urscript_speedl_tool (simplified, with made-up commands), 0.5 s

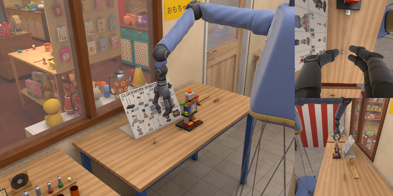R 53 809 1531, 1 100 -1, 70 -2 -71, 27, tips 0 -26 177, 15 24 178, -15 24 178. Base. Camera 1000, -2 42 91, 100 5 0

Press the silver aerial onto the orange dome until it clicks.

speedl(in_tool([-0.126, -0.006, 0.188, 0.02, 0.01, 0.00]), a=5)
rq_move(209)
set_thumb([0.000, 0.000, 0.000])
set_index([0.000, 0.000, 0.000])
set_middle([0.000, 0.000, 0.000])
set_base([0.000, 0.000, 0.000])
